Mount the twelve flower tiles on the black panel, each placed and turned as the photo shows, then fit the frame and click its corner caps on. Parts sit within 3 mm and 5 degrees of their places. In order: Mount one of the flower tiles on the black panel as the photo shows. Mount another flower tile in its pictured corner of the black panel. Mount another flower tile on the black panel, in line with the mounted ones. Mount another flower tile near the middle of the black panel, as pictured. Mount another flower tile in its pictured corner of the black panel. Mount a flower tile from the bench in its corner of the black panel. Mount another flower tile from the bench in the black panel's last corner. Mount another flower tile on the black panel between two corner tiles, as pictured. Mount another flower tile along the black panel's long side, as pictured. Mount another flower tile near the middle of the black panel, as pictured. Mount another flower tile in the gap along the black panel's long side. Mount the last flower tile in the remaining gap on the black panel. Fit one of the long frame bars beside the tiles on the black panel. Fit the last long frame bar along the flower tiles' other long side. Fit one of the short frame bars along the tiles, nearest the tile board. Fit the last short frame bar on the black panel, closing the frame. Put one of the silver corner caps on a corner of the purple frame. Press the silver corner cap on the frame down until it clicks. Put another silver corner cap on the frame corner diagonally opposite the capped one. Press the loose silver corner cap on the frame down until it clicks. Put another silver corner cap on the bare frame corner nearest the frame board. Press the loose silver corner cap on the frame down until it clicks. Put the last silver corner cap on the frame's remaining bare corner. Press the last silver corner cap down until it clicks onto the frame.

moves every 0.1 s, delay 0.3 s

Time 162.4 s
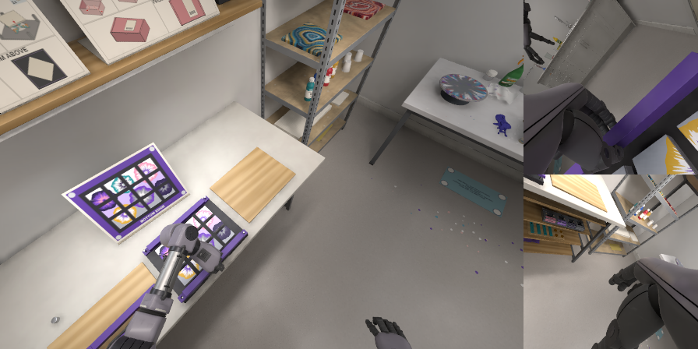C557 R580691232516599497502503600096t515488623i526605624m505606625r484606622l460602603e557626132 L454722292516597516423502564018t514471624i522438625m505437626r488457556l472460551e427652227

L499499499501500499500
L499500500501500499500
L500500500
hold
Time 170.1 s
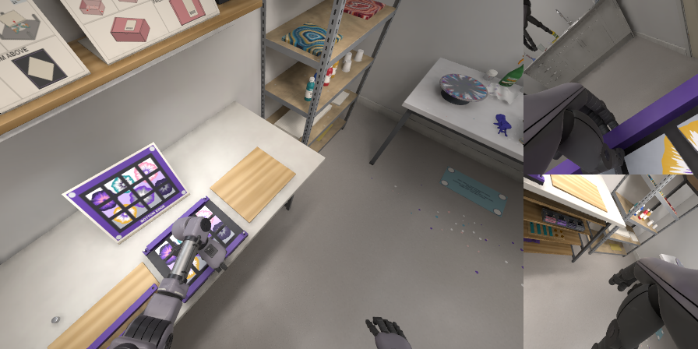C557 R580691232516599497502503600096t515488623i526605624m505606625r484606622l460602603e557626132 L454728292503600499422503562026t514475624i522434626m505434625r488457556l472460551e436650237

L498482498t501501500i500496499m500497500r500502506l501502505
L494475496t501502500r500501506l500501505
L486475489t501502500i500498500
L475482480r500500504l500500503
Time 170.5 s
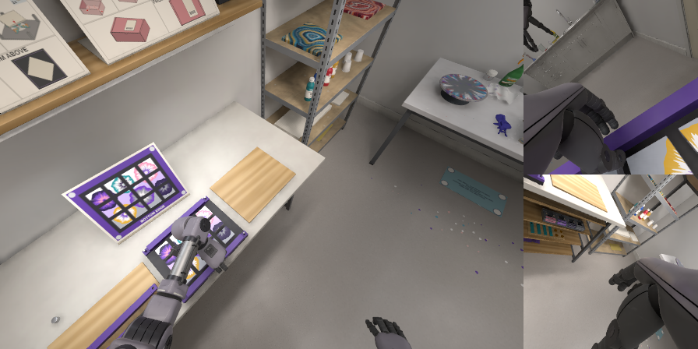C557 R580691232516599497502503600096t515488623i526605624m505606625r484606622l460602603e557626132 L454725292503600500422502562029t514476624i522431626m505432625r488459559l473462554e435651235

L464491471500501500500
L456497466l500500501
L452500463500501501500
L452500463
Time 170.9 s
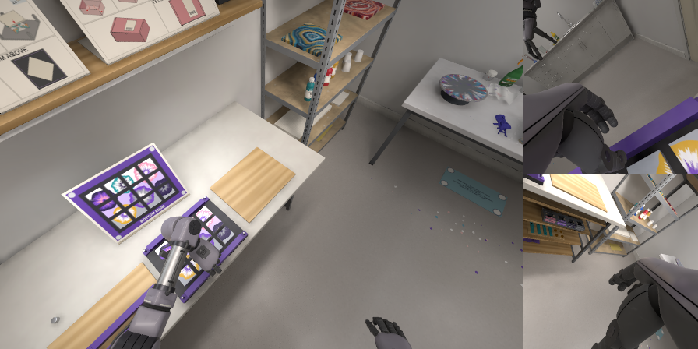C557 R580691232516599497502503600096t515488623i526605624m505606625r484606622l460602603e557626132 L447716286503600500422502562034t515478624i523429626m505429625r489460565l473462559e424651225

L453500463500501500500
L452500463
L451501462499501500500
L452500463499501501500
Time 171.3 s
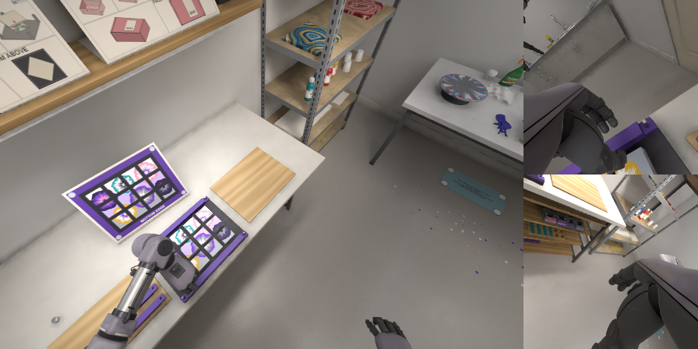C557 R580691232516599497502503600096t515488623i526605624m505606625r484606622l460602603e557626132 L427715270501600500423501563034t515478624i523429626m505429625r489460566l473462559e401644211

L452500463500501501500
L452500463
L455500465500501500500
L464500472500501500500
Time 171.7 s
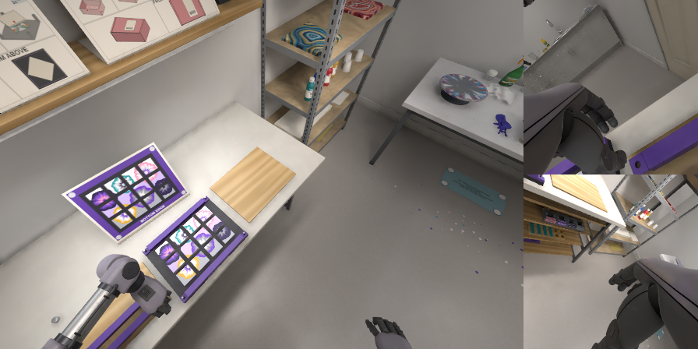C557 R580691232516599497502503600096t515488623i526605624m505606625r484606622l460602603e557626132 L407715254501600500423501564034t515478624i523429626m505429625r489460566l473462559e379627202

L474503480
L484508488
L494511495
L499511498
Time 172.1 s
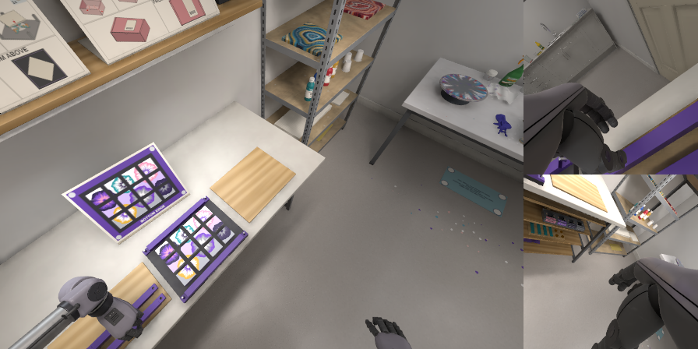C557 R580691232516599497502503600096t515488623i526605624m505606625r484606622l460602603e557626132 L390715241500600500424500565034t515478624i523429626m505429625r489460566l473462559e367612201

L500508500
hold
hold
hold
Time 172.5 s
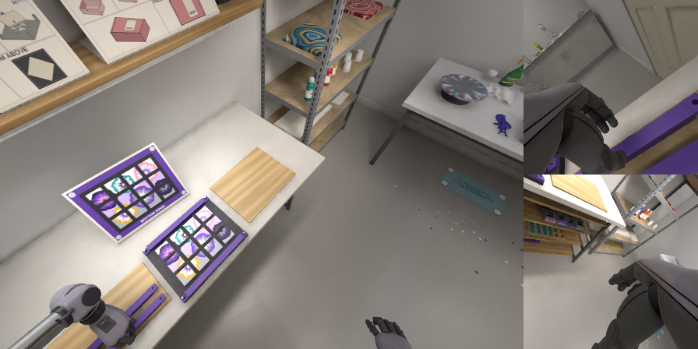C557 R580691232516599497502503600096t515488623i526605624m505606625r484606622l460602603e557626132 L387720238501600500424500565034t515478624i523429626m505429625r489460566l473462559e370616200

L499509500
L498518499
L500521499
L500518500500501501500t500499500i500503500m500501500
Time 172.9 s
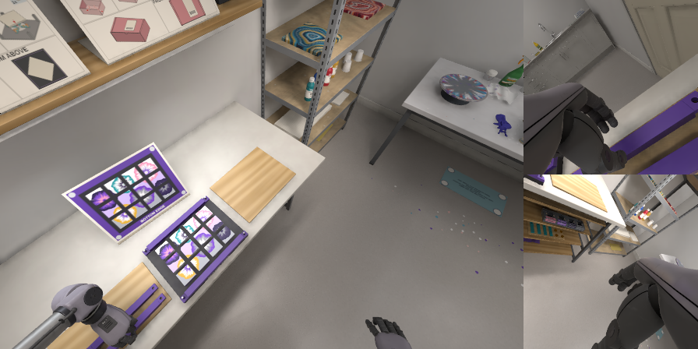C557 R580691232516599497502503600096t515488623i526605624m505606625r484606622l460602603e557626132 L387720238500600500424500565034t515478624i523429626m505429625r489460566l473462559e371618199

L500512500t500495500i499506499m500505500
L500508500t500492500i499509499m500508500
Lt500489500i499505500m500510500
Lt500491500i500504500m500504500
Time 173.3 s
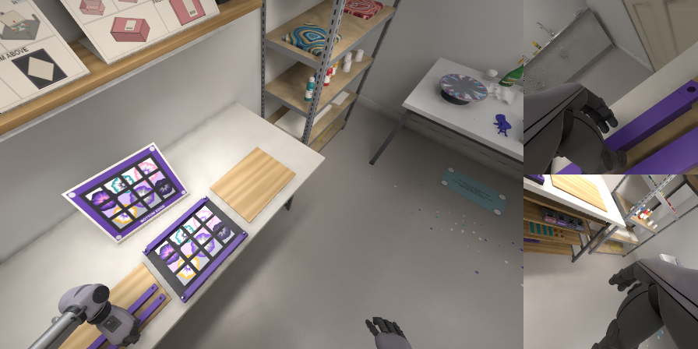C557 R580691232516599497502503600096t515488623i526605624m505606625r484606622l460602603e557626132 L386728238500600500425500566032t515477624i523430626m505429625r489460566l473462559e378626200

L500500500t500500499i500499500m500499500
Lt501488496i500506498m500506497r500500499l500500499
Lt503476491i499513496m500512495r500500497l500500497
Lt504468487i499517494m500516493
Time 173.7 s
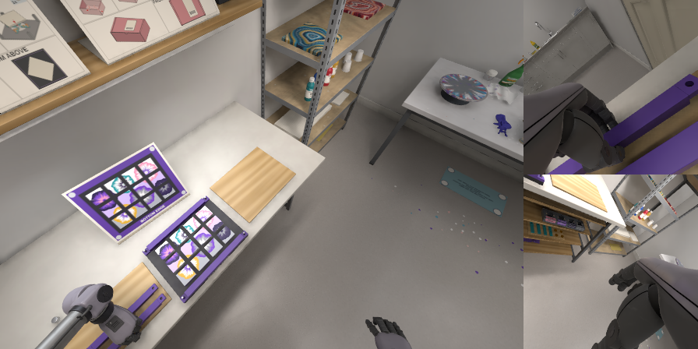C557 R580691232516599497502503600096t515488623i526605624m505606625r484606622l460602603e557626132 L386730238500600500425500566022t515472625i522435625m505435626r489460566l473462559e379626200

Lr500500497
Lt504468487i499517494m500516493r500500497l500500498
L500499500l500500498
L500493500r500500497l500500498
L500485500r500499497l500499498
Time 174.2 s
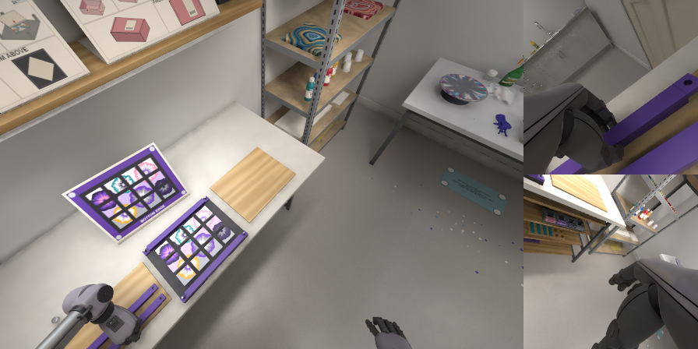C557 R580691232516599497502503600096t515488623i526605624m505606625r484606622l460602603e557626132 L386730238500600500425500566018t515470624i522437625m505437625r489460563l473462556e379627200

L499475500
L500469501500499500500r500499497l500499498
L505473507500496499500
L511480515500493499500
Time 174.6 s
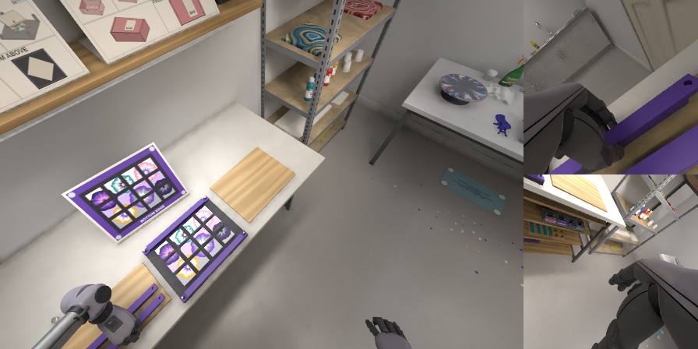C557 R580691232516599497502503600096t515488623i526605624m505606625r484606622l460602603e557626132 L386726238500600500425500566018t515470624i522437625m505437625r488459559l473462554e374621199

L519490528500488499500r500499499l500499499
L525497538500484500500
L530500543500482500500
L532500545500481500500
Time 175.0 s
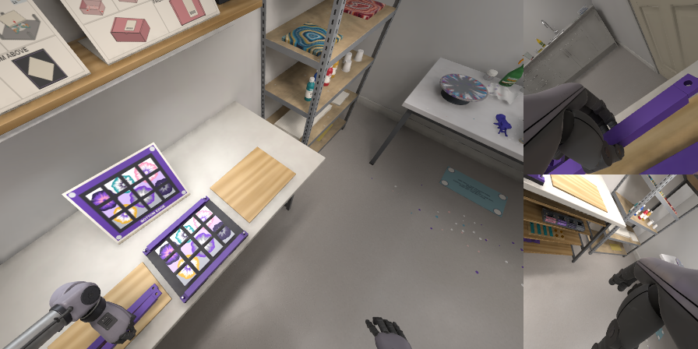C557 R580691232516599497502503600096t515488623i526605624m505606625r484606622l460602603e557626132 L389715243500600500420500560018t515470624i522437625m505437625r488458557l473461552e368613202

L531500546500480500500
L532500546501480499500
L532500546501480500500
L532500546501480500500
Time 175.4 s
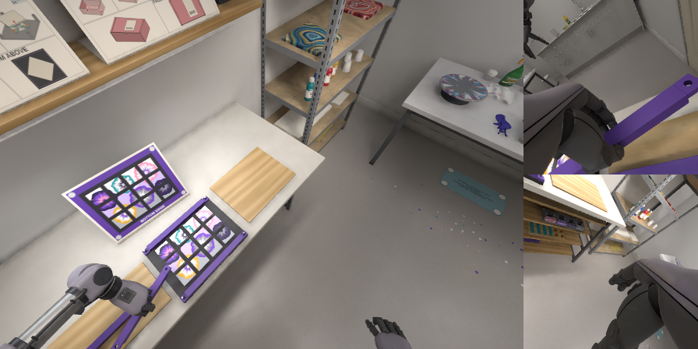C557 R580691232516599497502503600096t515488623i526605624m505606625r484606622l460602603e557626132 L402715261500600499407500537018t515470624i522437625m505437625r488457556l472460552e376625207

L532499547501480500500
L532500547500480500500
L531500546500480500500
L532499546501480500500
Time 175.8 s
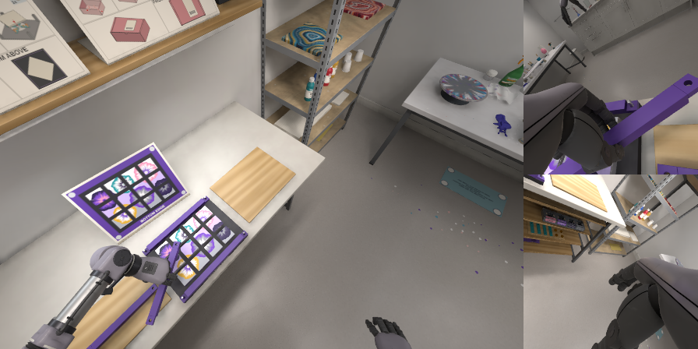C557 R580691232516599497502503600096t515488623i526605624m505606625r484606622l460602603e557626132 L415715281500600500400500508018t515470624i522437625m505437625r488457556l472460552e388636214

L532499546501480500500
L532500546501480500500
L531500546501480500500
L532499547501480501500
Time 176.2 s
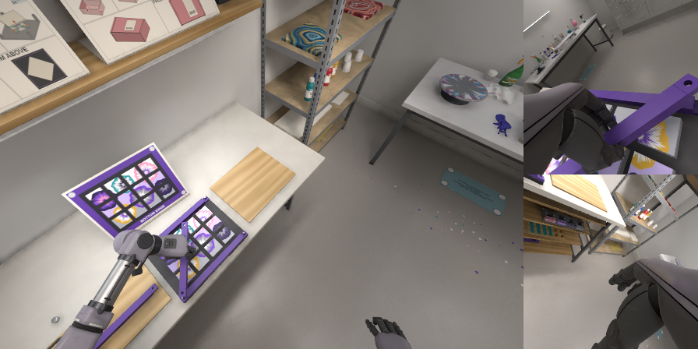C557 R580691232516599497502503600096t515488623i526605624m505606625r484606622l460602603e556626132 L429715301500600500402500478018t515470624i522437625m505437625r488457556l472460552e404645223

L531499545501481501500
L531500545501481500500
L530500543501481500500
L529500541501482501500
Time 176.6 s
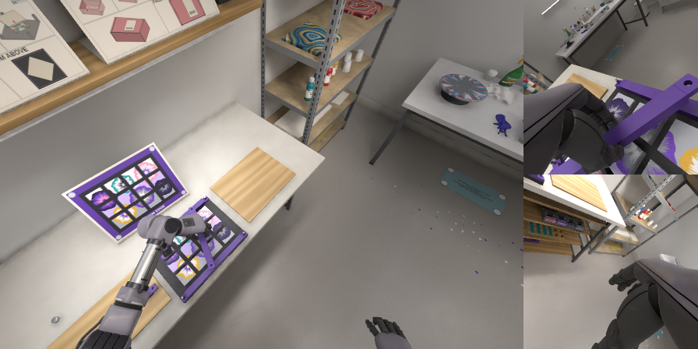C557 R580691232516599497502503600096t515488623i526605624m505606625r484606622l460602603e556626132 L442715321500600500413500451018t515470624i522437625m505437625r488457556l472460552e421649235

L522501531501486501500
L514502521501491501500
L505508510500495501500
L502513503
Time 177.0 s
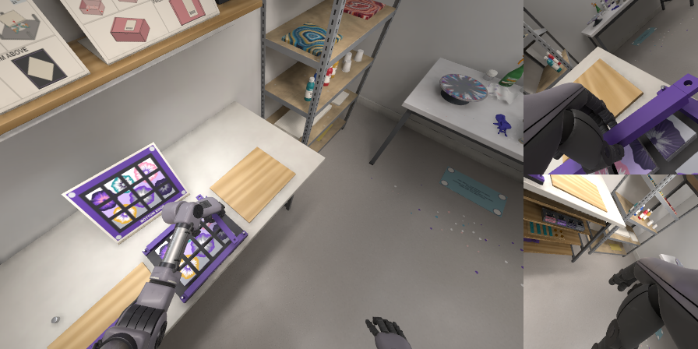C557 R580691232516599497502503600096t515488623i526605624m505606625r484606622l460602603e557626132 L454715339501600500429501430018t515470624i522437625m505437625r488457556l472460552e436648246

L499513500
L499510500
hold
L500502500
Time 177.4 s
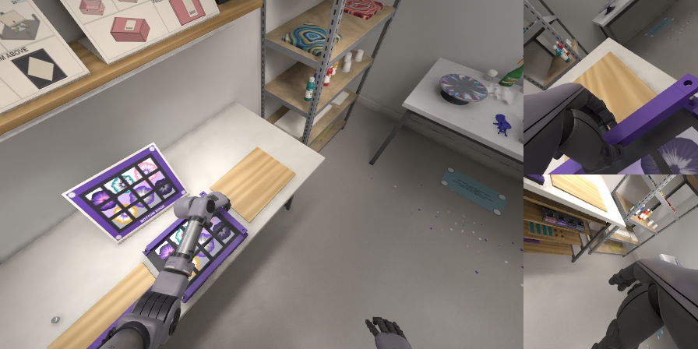C557 R580691232516599497502503600096t515488623i526605624m505606625r484606622l460602603e557626132 L457719343500600500434500425018t515470624i522437625m505437625r488457556l472460552e439646250

hold
hold
hold
L500502500500500499500
L500504500
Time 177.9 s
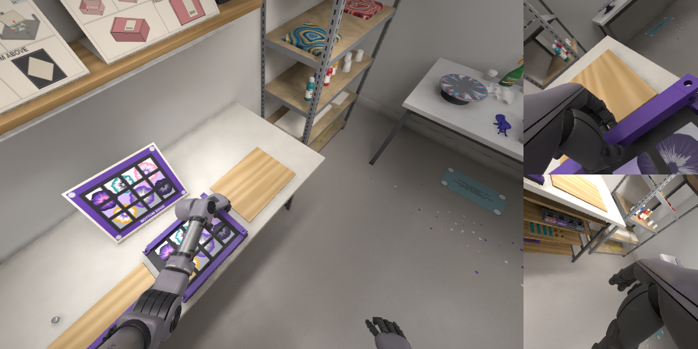C557 R580691232516599497502503600096t515488623i526605624m505606625r484606622l460602603e557626132 L457721343500600500434500425018t515470624i522437625m505437625r488457556l472460552e439646250

L500505500
L500504500
L500504500500501500500
L500504500
L500504500
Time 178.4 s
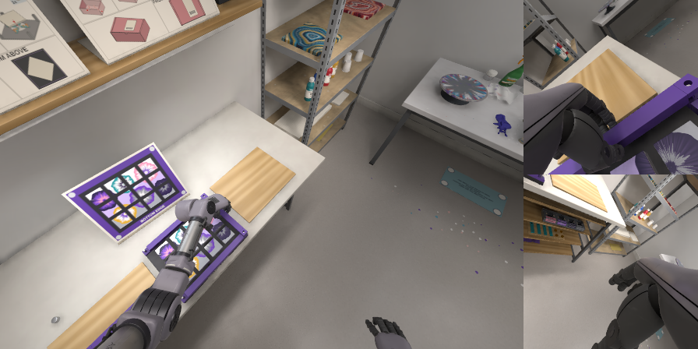C557 R580691232516599497502503600096t515488623i526605624m505606625r484606622l460602603e557626132 L457722343501600500434501425018t515470624i522437625m505437625r488457556l472460552e439646251

L500503500
L500502500
hold
hold
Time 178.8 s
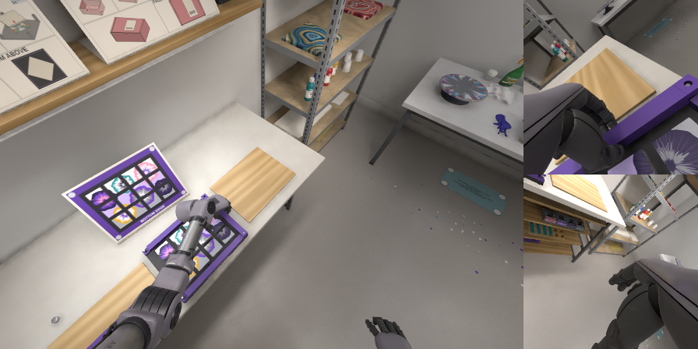C557 R580691232516599497502503600096t515488623i526605624m505606625r484606622l460602603e557626132 L457724343501600500433501426018t515470624i522437625m505437625r488457556l472460552e439645252

hold
L500500500
L500501500
L500502500
L500503500
L500503500
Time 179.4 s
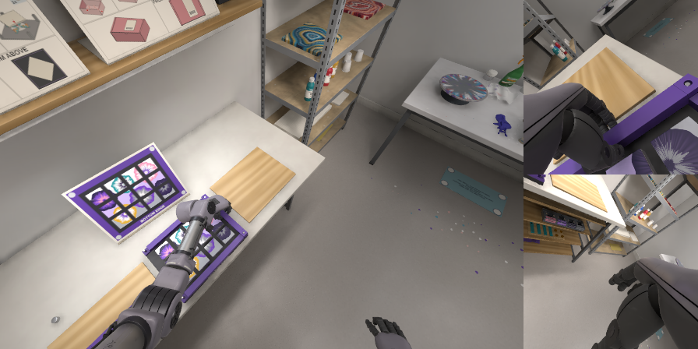C557 R580691232516599497502503600096t515488623i526605624m505606625r484606622l460602603e557626132 L457725343501600500433501426018t515470624i522437625m505437625r488457556l472460552e439645252

L500503500
L500504500
L500505500
L500506499t502483495i499508498m500508497
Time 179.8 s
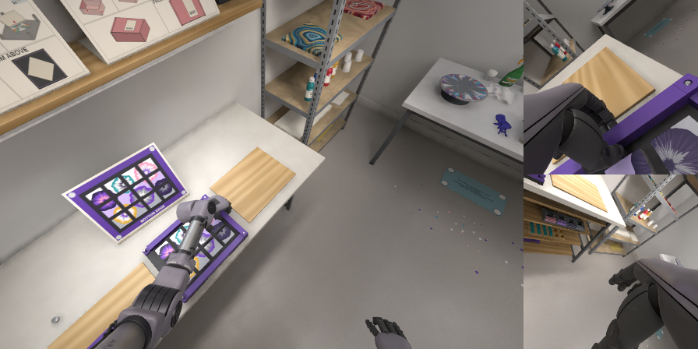C557 R580691232516599497502503600096t515488623i526605624m505606625r484606622l460602603e557626132 L457725343501600500433501426018t515470624i522437625m505437625r488457556l472460552e440645253

L500503500t501500500i500501500m500501500
Lt500501500i500499500m500499500
L501503499
Lt500500499i500499500m500499500
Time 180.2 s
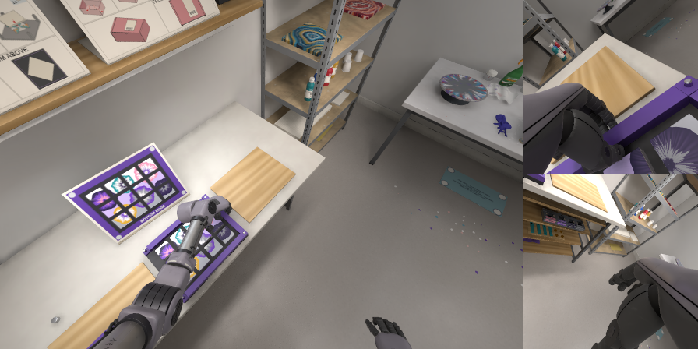C557 R580691232516599497502503600096t515488623i526605624m505606625r484606622l460602603e557626132 L457727343501600500433501426019t515471624i522437625m505437625r488457556l472460552e440644254

L500501499t500501500i500499500m500499500
Lt500503500i500497500m500496500
Lm500497500
Lt500504500i500499500
L500497499
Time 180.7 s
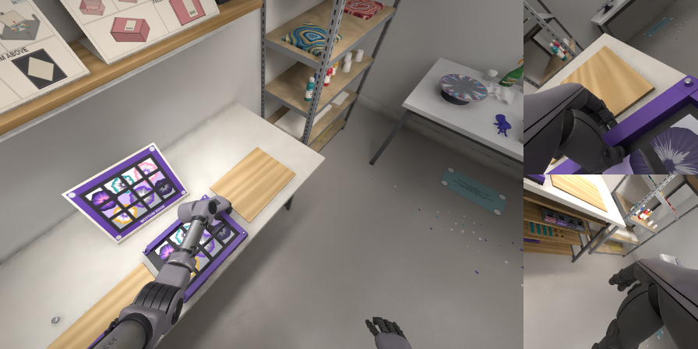C557 R580691232516599497502503600096t515488623i526605624m505606625r484606622l460602603e557626132 L457727343501600500433501426022t515472624i522435625m505435625r488457556l472460552e440644254

L500490499t500504500
L498482497500498500500t500508500i500497500m500497500r500501503l500501502
L494475494500497500500i500496500r500501505l500501504
L487476486500493500500t500503501m500497500r500501505l500501505
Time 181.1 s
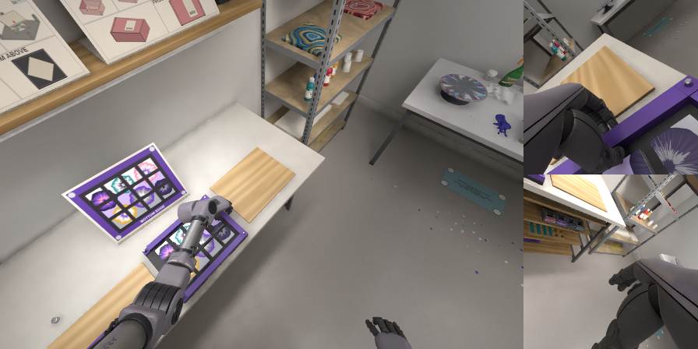C557 R580691232516599497502503600096t515488623i526605624m505606625r484606622l460602603e557626132 L457726343501600500433501426026t515474624i522433625m505433625r488457556l472460552e440645253

L477483474500487500500t500499501r500501506l500501505
L467492460500481500500t500497500i500499500r500501505l500501504
L460498452500478500500t500498500r500501504
L457500449500476500500
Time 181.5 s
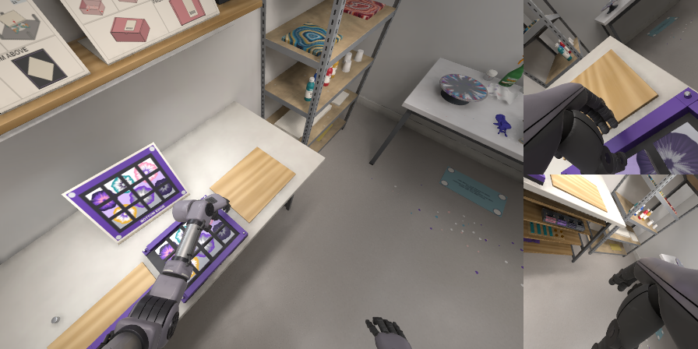C557 R580691232516599497502503600096t515488623i526605624m505606625r484606622l460602603e557626132 L453717339500600500439501421035t515480624i523430625m505429625r488459561l473461556e435650240

L457501449500475500500
L456501448500475500500
L456501448500475500500
L455501448500475500500
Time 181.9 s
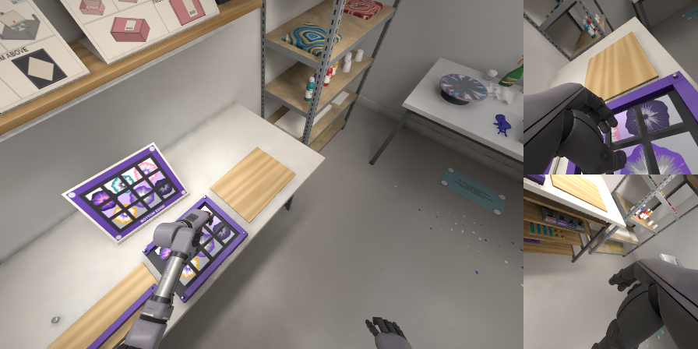C557 R580691232516599497502503600096t515488623i526605624m505606625r484606622l460602603e557626132 L437715319500600500468501405034t515478624i523429625m505429625r489460566l473462559e424652214

L456501447500475500500
L456501447500475500500
L455501447500475500500
L456501449500475500500
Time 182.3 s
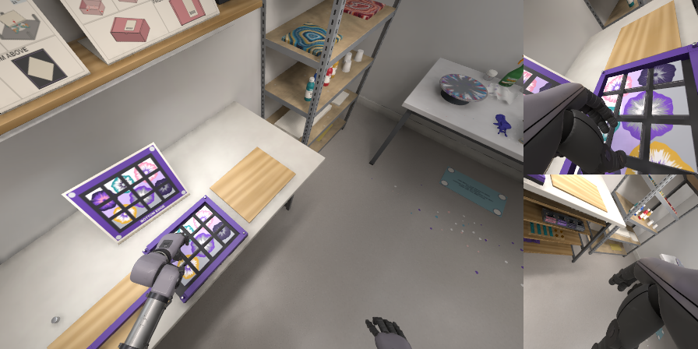C557 R580691232516599497502503600096t515488623i526605624m505606625r484606622l460602603e557626132 L419715297500600500503500400034t515478624i523429625m505429625r489460566l473462559e412645192

L456501448500475500500
L457501449500475500500
L457501449500475500500
L460501453500477500500
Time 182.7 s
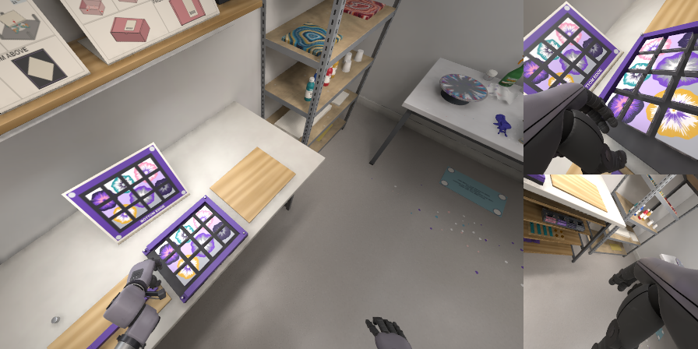C557 R580691232516599497502503600096t515488623i526605624m505606625r484606622l460602603e557626132 L400715274501600501539500408034t515478624i523429625m505429625r489460566l473462559e399632176

L465502459499480500500
L475504471499485500500
L486508484500492500500
L494511493500497501500
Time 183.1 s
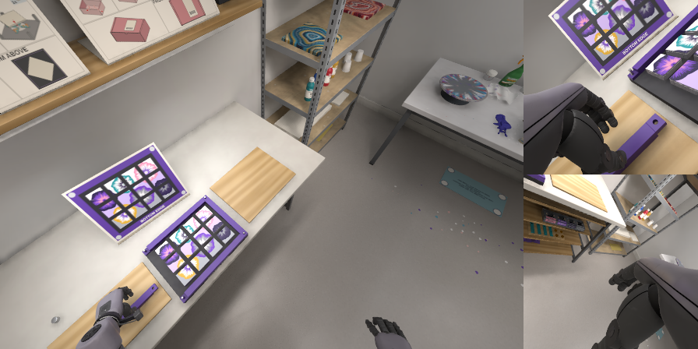C557 R580691232516599497502503600096t515488623i526605624m505606625r484606622l460602603e557626132 L383716254500600501568500426034t515478624i523429625m505429625r489460566l473462559e389619169

L499510498
L501507500
hold
L500501500
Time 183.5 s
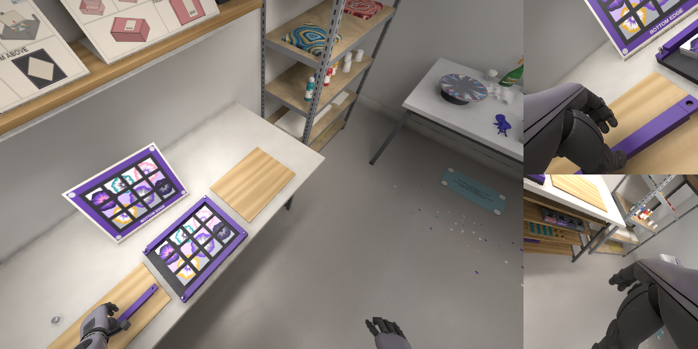C557 R580691232516599497502503600096t515488623i526605624m505606625r484606622l460602603e557626132 L377719247500600500575500434034t515478624i523429625m505429625r489460566l473462559e390619168

hold
hold
L498509500500499500500
L497519499
